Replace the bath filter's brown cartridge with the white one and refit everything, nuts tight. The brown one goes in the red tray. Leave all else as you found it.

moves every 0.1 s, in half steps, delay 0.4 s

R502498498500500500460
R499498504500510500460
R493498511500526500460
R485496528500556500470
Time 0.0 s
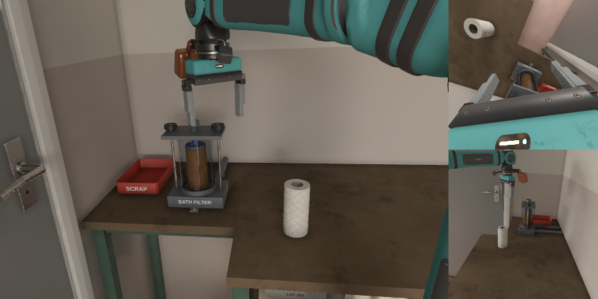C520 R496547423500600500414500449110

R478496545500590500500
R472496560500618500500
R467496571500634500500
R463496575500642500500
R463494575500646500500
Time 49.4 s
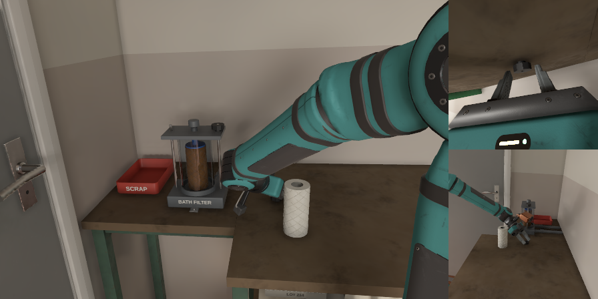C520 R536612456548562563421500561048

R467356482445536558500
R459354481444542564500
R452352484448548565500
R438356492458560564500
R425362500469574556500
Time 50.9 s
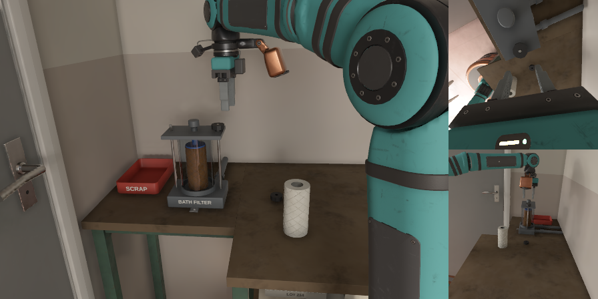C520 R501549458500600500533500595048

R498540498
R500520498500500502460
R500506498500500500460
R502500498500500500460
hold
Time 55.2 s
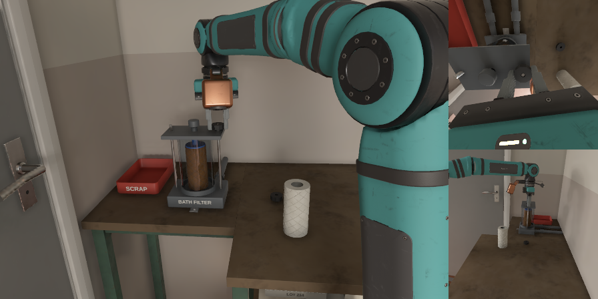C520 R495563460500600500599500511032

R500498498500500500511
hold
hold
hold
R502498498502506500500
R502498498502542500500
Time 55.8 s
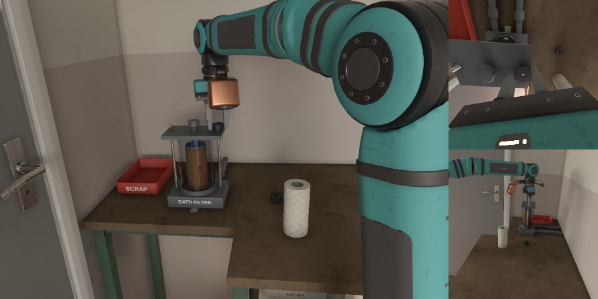C520 R495563460500600500599500517034

R502498498500586500500
R500498498500620500500
R500498498500638500500
R500498498500644500500
R500496498500646500500
R500498498500646502500
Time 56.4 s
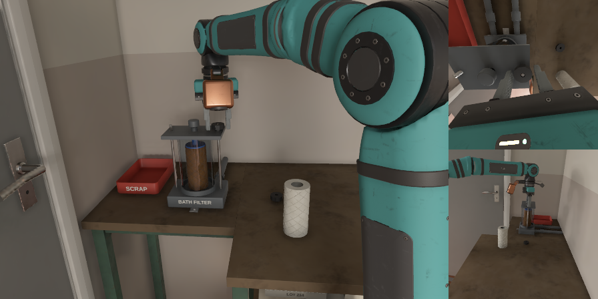C520 R496563460500600500600500500043

R502498498500644502500
R502498498502644500500
R502496498500646500500
R500498498500646500500
R500498498500646500500
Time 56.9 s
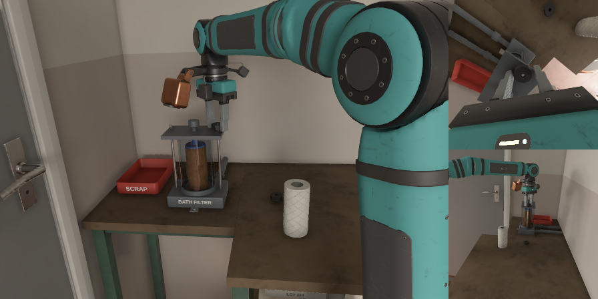C520 R495563460500600500558499419043

R500498498502646500500
R500498498502646500500
R499498496502646500500
R501498496500644500500
R502498498500644500500
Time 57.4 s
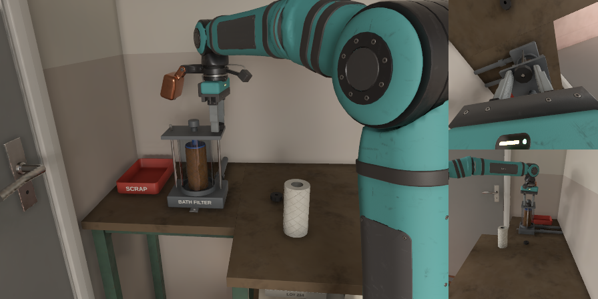C520 R495563460500600499465499406043

R502498498500646500500
R500498498500646500500
R500498498500646500500
R500496498500646500500
R500496498500646498500
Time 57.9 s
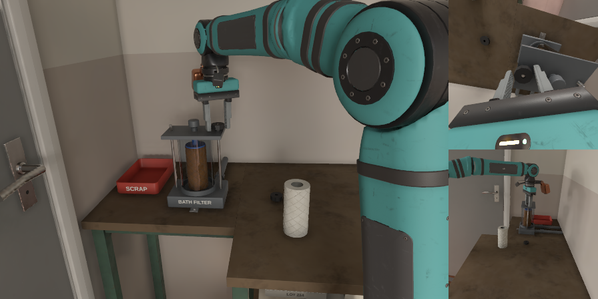C520 R495563460500600500403500477043

R500498498500646498500
R500498498500638498500
R500498498500602500500
hold
hold
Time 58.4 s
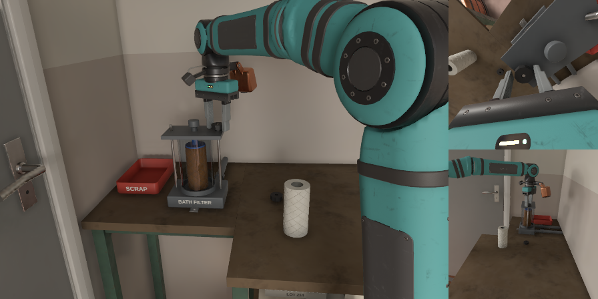C520 R495563460499600500421499561043

R502498498500508500460
R502498498500502500460
R502498498500500500460
R501498496500500500490
R501498496500492500490
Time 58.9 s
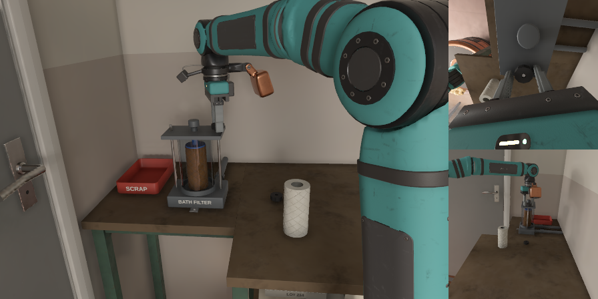C520 R495563460500600500482500598043

R501498496500456500490
R501498496500412500500
R501498496500378500500
R501498496500362500500
R501498496500356500500
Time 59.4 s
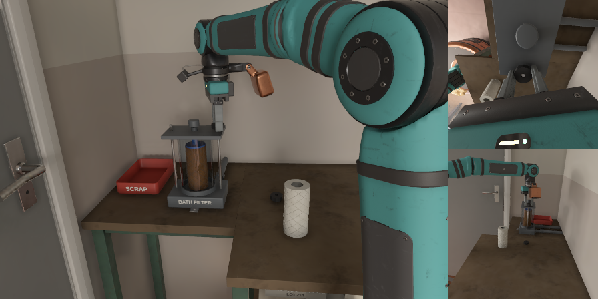C520 R495563460500600500482500598032

R501498496500354500500
R501498496500352500500
R501498496500352500500
R501498496500352500500
R501498496500352500500
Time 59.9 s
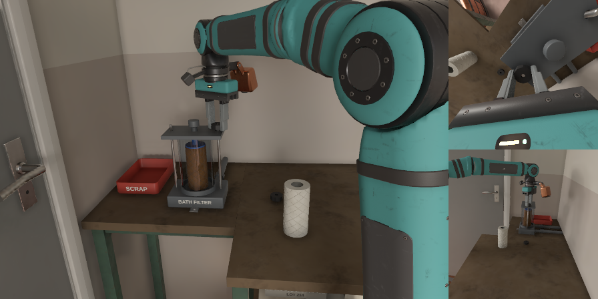C520 R495563460500600500416500555032

R501498496500352500500
R501498496502352500500
R501498496502354500500
R499498496502354500500
R499498496500352500500
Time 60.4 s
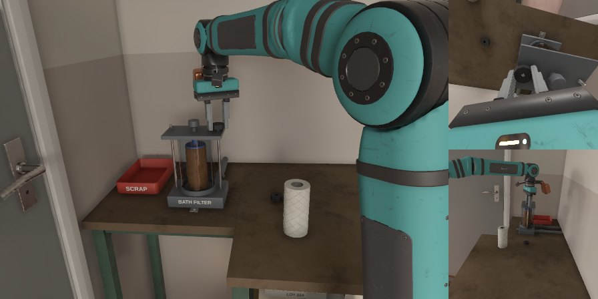C520 R495563460500600500408500461032

R499498496500352500500
R499498496500352500500
R501498496500352500500
R501498496500352500500
R501498496500352500500
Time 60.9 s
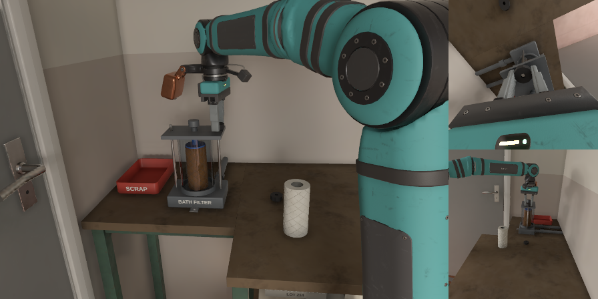C520 R495563460500600500481500402032

R499498496500352502500
R499498496500352502500
R499498496500354502500
R499498496500360502500
R499498496500396502500
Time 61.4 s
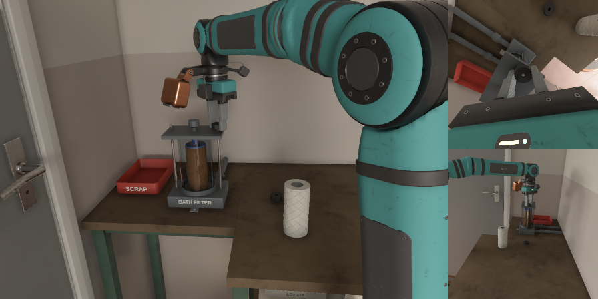C520 R495563460500600500571500430032

hold
hold
hold
hold
hold
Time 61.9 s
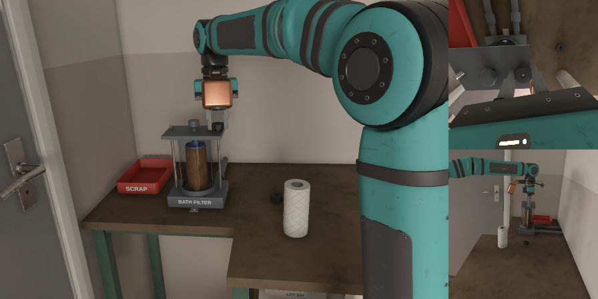C520 R495563460500600500599500510032

R501498496500498502511
hold
hold
hold
R500498498500506500500
R500498498500544500500
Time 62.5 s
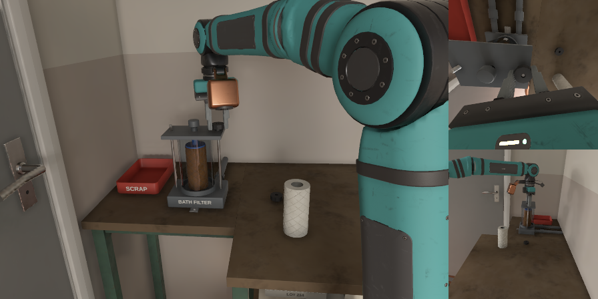C520 R495563460500600500599500517040

R500496498500586500500
R500496498500620500500
R500496498500638500500
R500498498500644500500
R500498498500646500500
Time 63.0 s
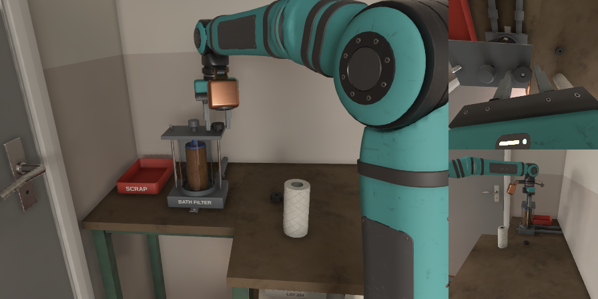C520 R496563460500600500599500512043

R502498498500646500500
R502498498500644502500
R502498498500644502500
R500498498500646502500
R500498498500646500500
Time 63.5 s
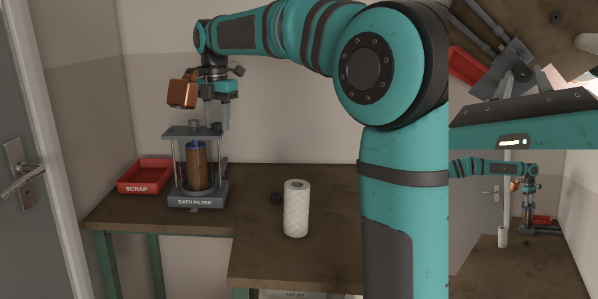C520 R495563460500600500573500432043

R500498498500646500500
R502498498500646500500
R502496498500646500500
R502496498500646500500
R500496498500644500500
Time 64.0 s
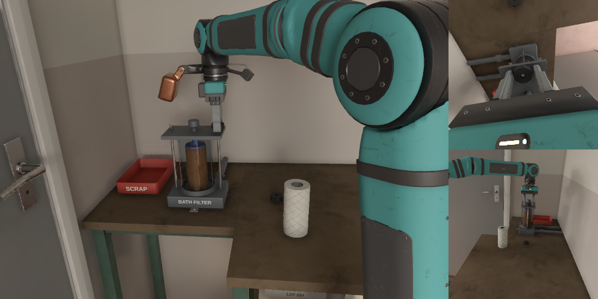C520 R495563460500600500484500401043

R500498498500644498500
R500498498500646498500
R500498498500646498500
R500498498502646498500
R500498498502646500500
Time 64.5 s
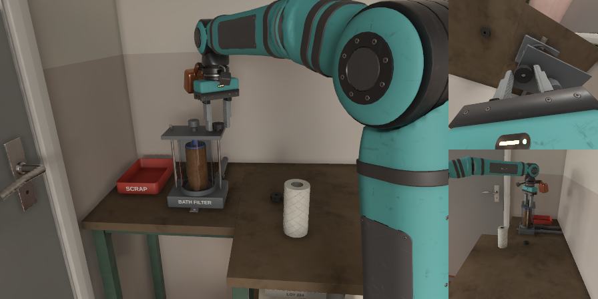C520 R496563460499600499409499459043

R500498498500646500500
R500498498500646500500
R500498498500638500500
R500498498500602500500
hold
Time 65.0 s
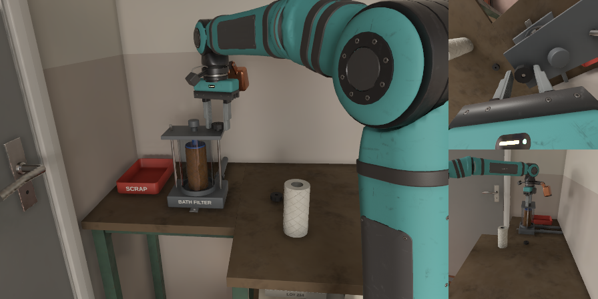C520 R495563460500600500415500553043

hold
R502498498500508500460
R502498498500502500460
R502496498500500500465
hold
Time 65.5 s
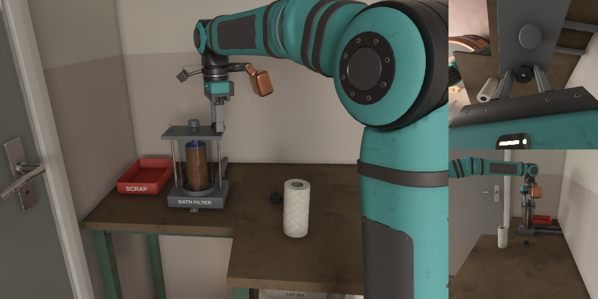C520 R495563460500600500480499598043

R501496496500492500500
R501496496500456500500
R501496496500414498500
R501496496500378498500
R501496496500362498500
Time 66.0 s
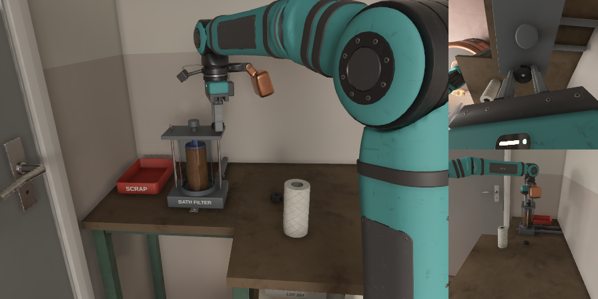C520 R495563460500600500483499599032

R501496496500356498500
R501496496500354498500
R502496498500352500500
R502496498500352500500
R502496498500352500500
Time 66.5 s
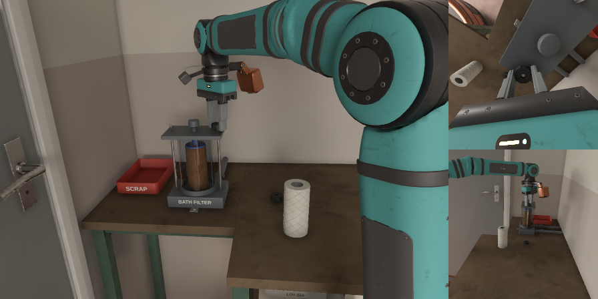C520 R495563460500600500429500570032

R502496498502354500500
R500496498502354500500
R499496496502354500500
R499496496502354500500
R499496496502354500500
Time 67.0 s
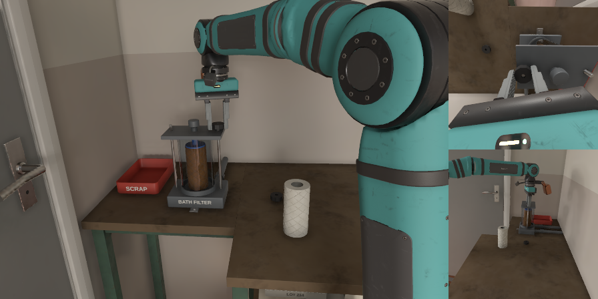C520 R495563460500600500402500479032

R499496496502354500500
R499496496500354500500
R499496496500354500500
R499496496500354502500
R499496496500354502500
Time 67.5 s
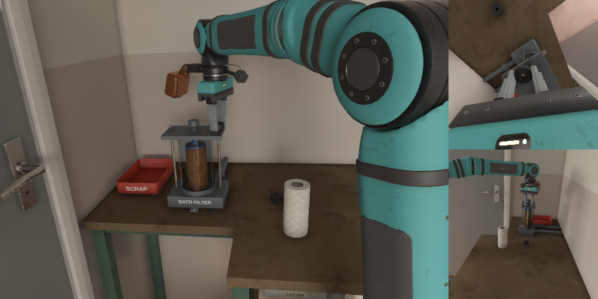C520 R496563460500600500463500407032

R499496496500354502500
R499496496500354500500
R499496496500354502500
R499496496500354502500
R499496496500362500500
